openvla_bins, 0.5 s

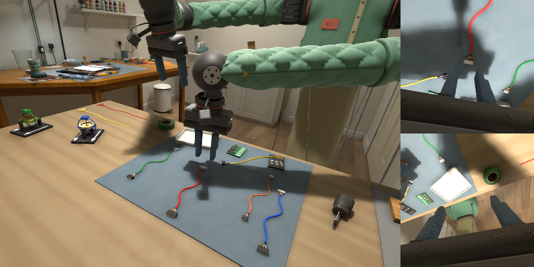R -80 -160 654, 12 80 59, -74 -33 58, 82. L 14 51 583, -6 90 43, -93 -21 31, 29. Camera 338, 6 -90 -43

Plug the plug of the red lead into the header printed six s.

128 128 128 128 128 128 190 127 136 131 128 128 128 67
